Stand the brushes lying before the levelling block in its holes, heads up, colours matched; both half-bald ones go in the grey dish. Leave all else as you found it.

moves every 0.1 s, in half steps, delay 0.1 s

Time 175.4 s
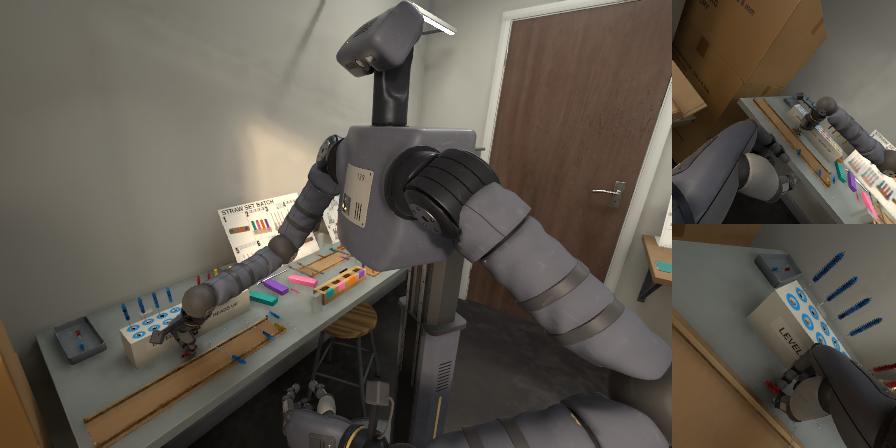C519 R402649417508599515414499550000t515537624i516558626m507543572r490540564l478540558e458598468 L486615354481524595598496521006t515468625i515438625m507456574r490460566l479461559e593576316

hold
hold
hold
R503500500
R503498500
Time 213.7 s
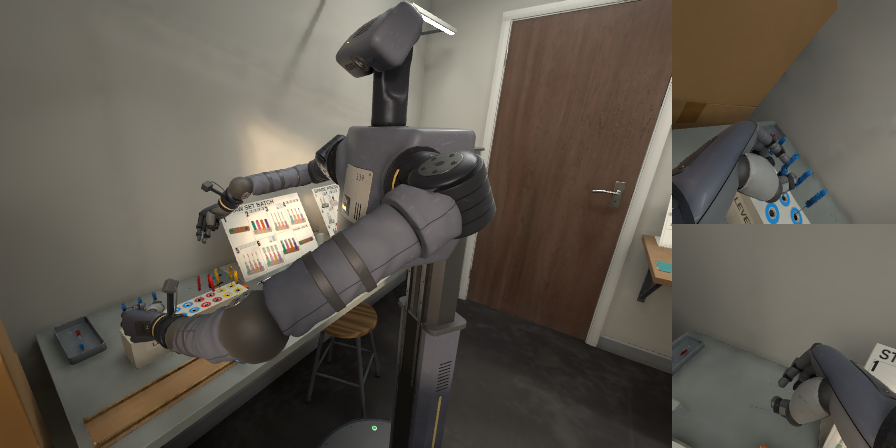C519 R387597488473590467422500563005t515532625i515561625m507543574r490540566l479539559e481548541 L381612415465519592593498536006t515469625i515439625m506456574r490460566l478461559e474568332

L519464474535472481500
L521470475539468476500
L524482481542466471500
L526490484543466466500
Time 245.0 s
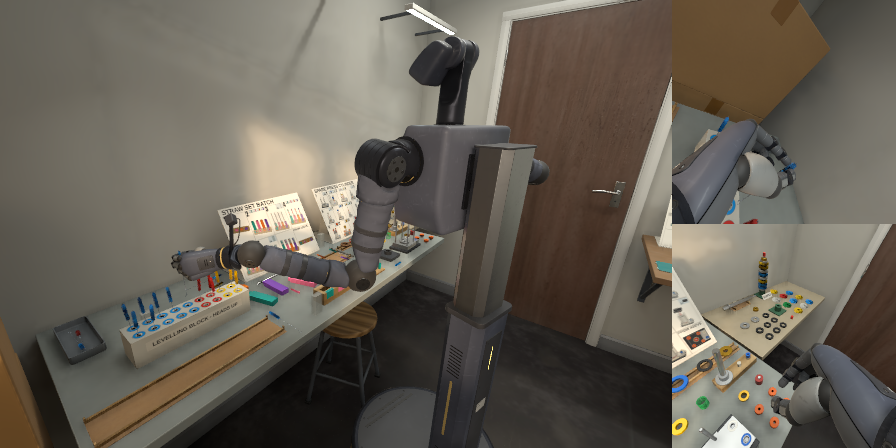C519 R613597620461590517541500591005t515532625i515561625m507543574r490540566l479539559e688548542 L390593446426519564565496576000t515463624i516443626m506456571r490459563l479460557e517608448

L500518500504498501500e509504481
L500530500e515504473
L501528499
L500518500501500501500
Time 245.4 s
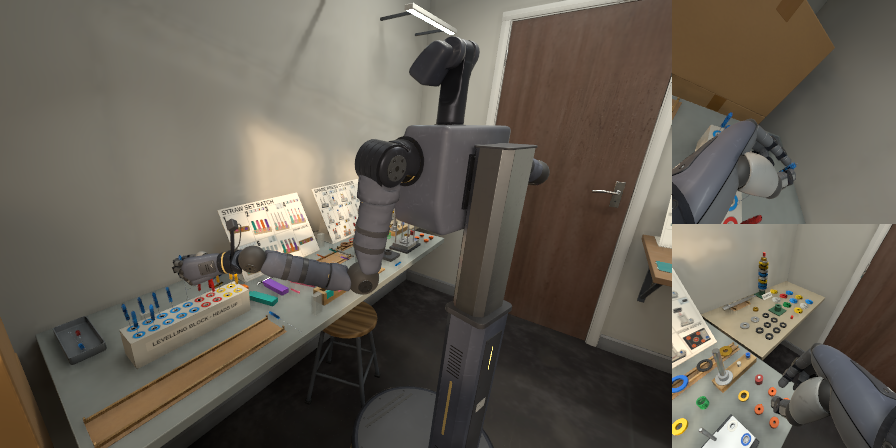C519 R613597620461590518541500591005t515532625i515561625m507543574r490540566l479539559e688548542 L390598446425517564564494577000t515463624i516443626m506456571r490459563l479460557e519609444

L500514500
L500510500
L500512500t501497499i500502499
L500514500t500499500
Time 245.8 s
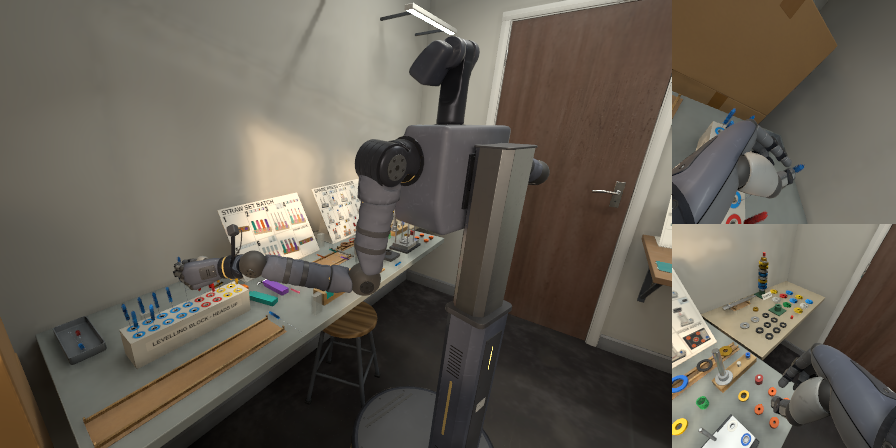C519 R613597620461590517541500591005t515532625i515561625m507543574r490540566l479539559e688548542 L390600446425516564564494577000t515461624i517445625m506456571r490459563l479460557e520609443

L500522500t500502501i500499501m500500503r500500503l500501502
L500532500t500501500i499500500m500500502r500500502
L500540500i500501500m500500501r500500501l500500501
L500542500t500499500i500501500m500500501r500500501l500500501
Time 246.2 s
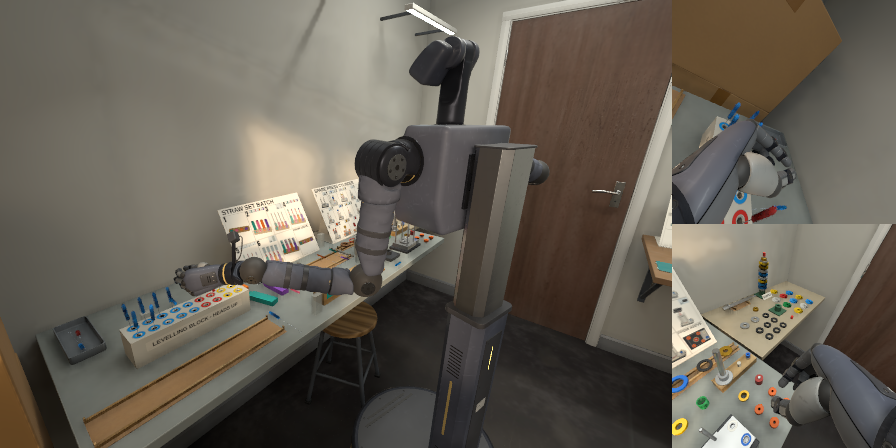C519 R613597620461590518541500591005t515532625i515561625m507543574r490540566l479539559e688548542 L390607446425516564564494577000t515462624i516445625m506456573r490460565l479461559e521609441

L500542500i500499500
L501536499
L501524499
L500514500
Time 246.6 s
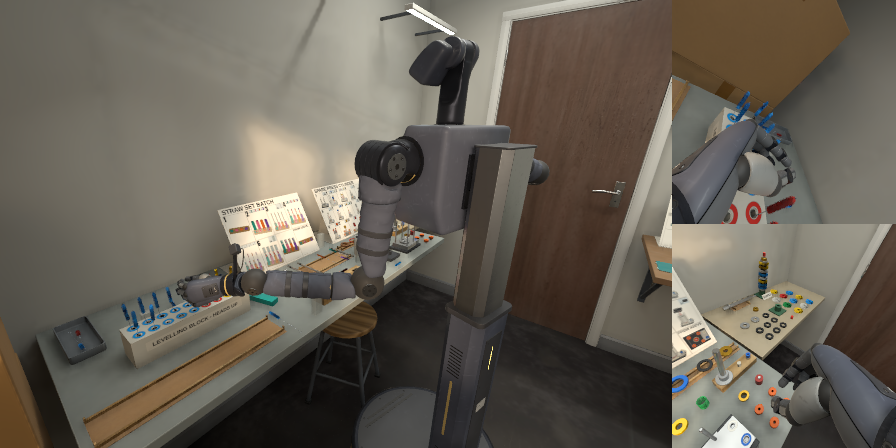C519 R613597620461590518541500591005t515532625i515561625m507543574r490540566l479539559e688548542 L390615446425516564564494577000t515461624i516444625m506456574r490460566l479461560e522609439

Lt500501500i500501500
hold
hold
L508476497t500506500i499493500
L518452501497502500500t500506500e514502505
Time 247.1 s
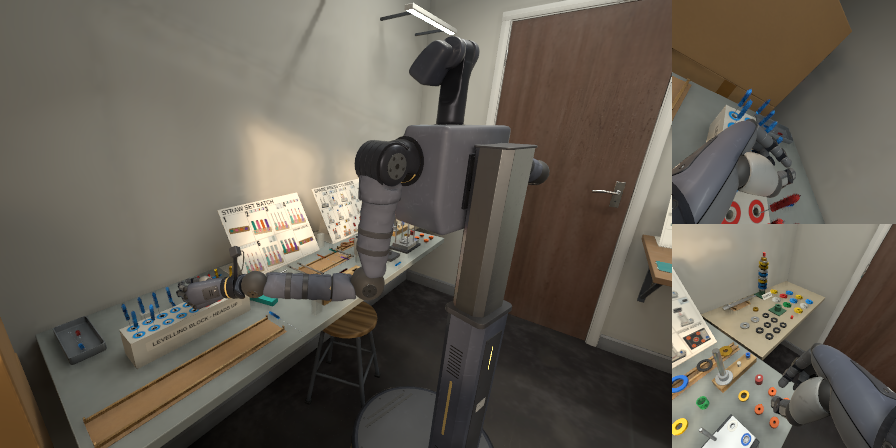C519 R613597620461590518541500591005t515532625i515561625m507543574r490540566l479539559e688548542 L390615446425516564564494577000t515462624i516445625m506456574r490460566l479461560e522609439

L521430528491504497500e512502514
L517420560489504495500e504500525
L517428587483504492500e495498534
L520448601477506489500e494496533
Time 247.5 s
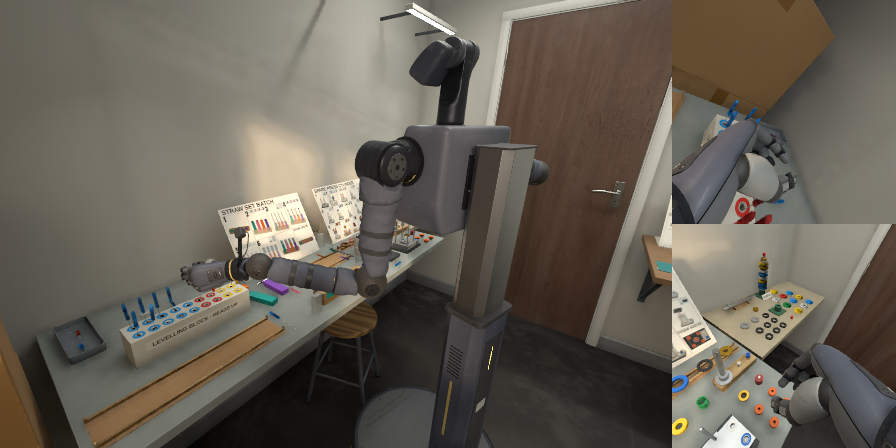C519 R613597620461590518541500591005t515532625i515561625m507543574r490540566l479539559e688548542 L394600454427523564566498575005t515468624i515439625m506456574r490460566l479461560e523609444

L528474604473504482500e496496527
L539494598468502478500e496498516
L553514583464500474500e497500500
L561528569461500469500e491502486
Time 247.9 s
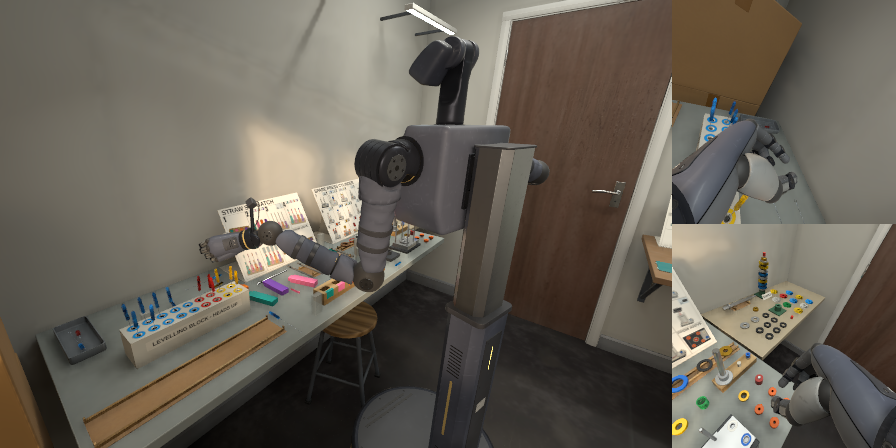C519 R613597620461590518541500591005t515532625i515561625m507543574r490540566l479539559e688548542 L402596476433546559567504574006t515468624i515438625m506456574r490460566l479461560e523609448

L568542548459498462500e480502475
L570554531461496457500e469500468
L571556512461496454500e458498463
L571556498459496453500e448496462
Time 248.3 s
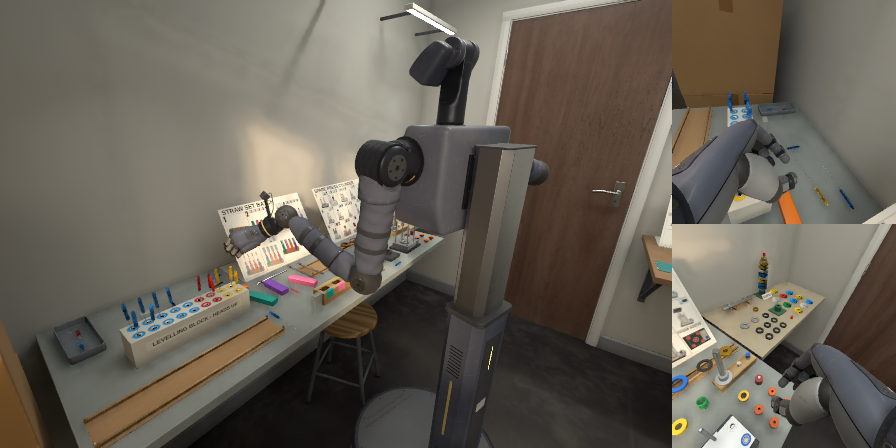C519 R613597620461590517541500591005t515532625i515561625m507543574r490540566l479539559e688548542 L417607484449576539567507574006t515468624i515438625m506456574r490460566l479461560e517609442

L569558485460494452500e454494476
L566556474462494450500e473496499
L563552463465494447500e488498510
L560550455465494447500e493498510
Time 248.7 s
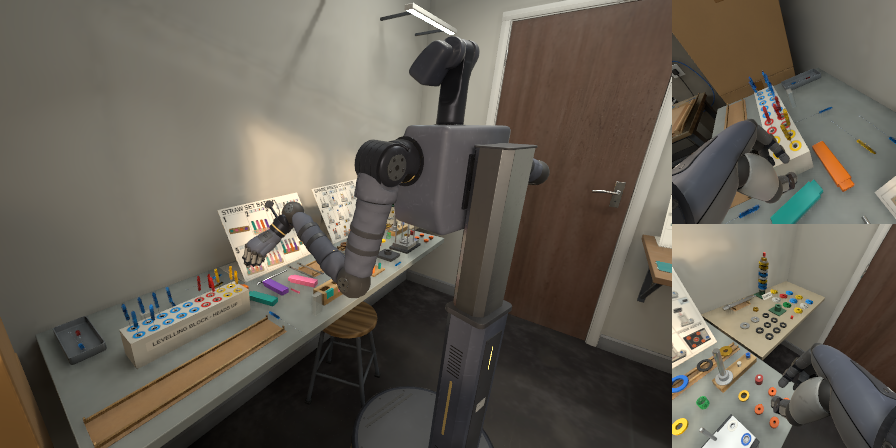C519 R613597620461590518541500591005t515532625i515561625m507543574r490540566l479539559e688548542 L433619479478597513565505576006t515468624i515438625m506456574r490460566l479461560e511608440

L551542443469494451500e515500525
L542534438475496457500e542504546
L531526444484498471500e545504537
L520518456490500485500e529502508
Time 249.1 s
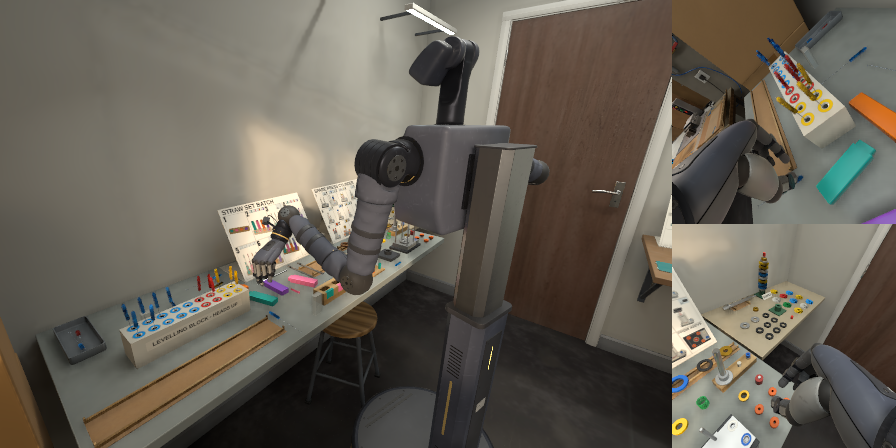C519 R613597620461590518541500591005t515532625i515561625m507543574r490540566l479539559e688548542 L445627467510599492563500578006t515468624i515438625m506456574r490460566l479461560e518609446

L508508474
L501504490499500499500
hold
hold
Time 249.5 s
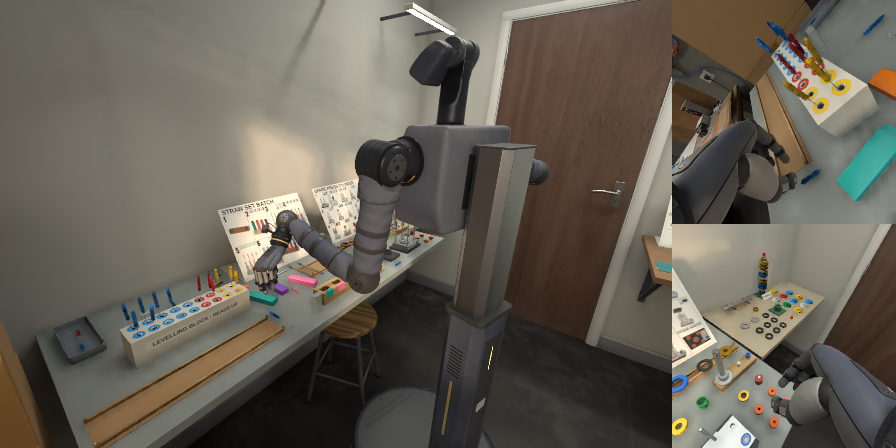C519 R613597620461590518541500591005t515532625i515561625m507543574r490540566l479539559e688548542 L447629462514598489563500578006t515468624i515438625m506456574r490460566l479461560e519609446

L500528500
L500558497
L500572497500498500500e515502484
L500568497e502502472
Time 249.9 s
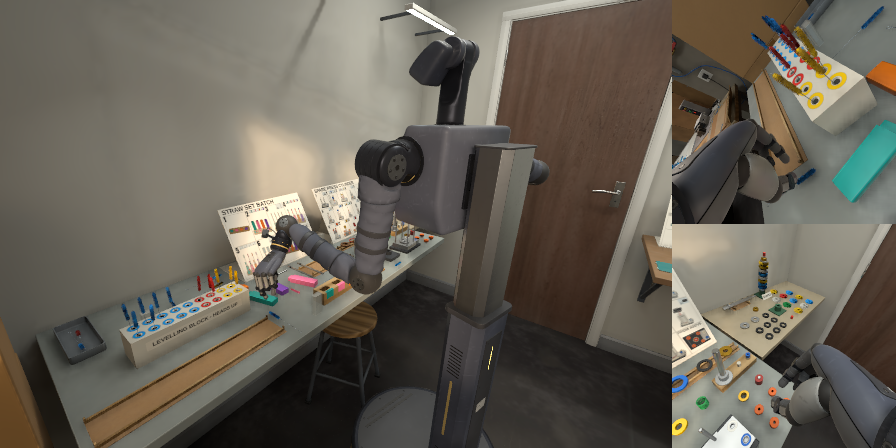C519 R613597620461590517541500591005t515532625i515561625m507543574r490540566l479539559e688548542 L447637462514598489563500578006t515468624i515438625m506456574r490460566l479461560e522609444

L501556499e499502475
L500542500
L500526500
L500516500
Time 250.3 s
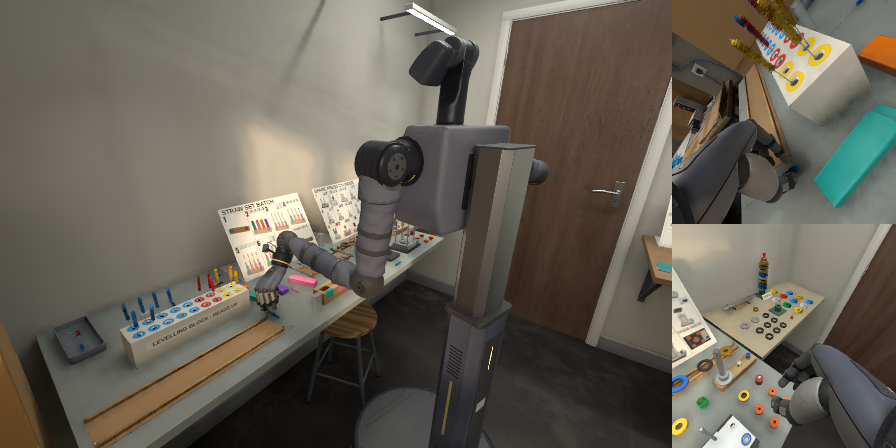C519 R613597620461590518541500591005t515532625i515561625m507543574r490540566l479539559e688548542 L447648462514598489562500578006t515468624i515438625m506456574r490460566l479461560e522609441

L500508500
hold
hold
Lt500496500i500503500
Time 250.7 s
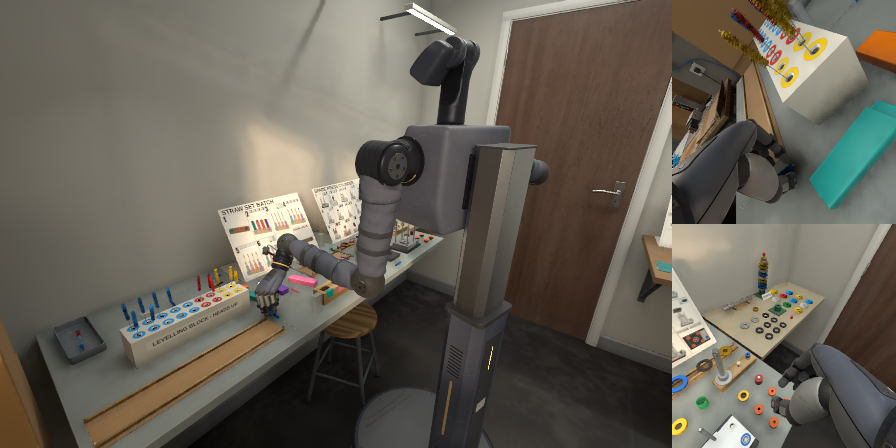C519 R613597620461590518541500591005t515532625i515561625m507543574r490540566l479539559e688548542 L446649462513599489562500578006t515468624i515439625m506456574r490460566l479461560e522609441

L500502500t500495500
Li500504500
Lt500496500i500505500
Lt500499500i500502500
Lt500498499i500503499m500500499r500500499l500500499
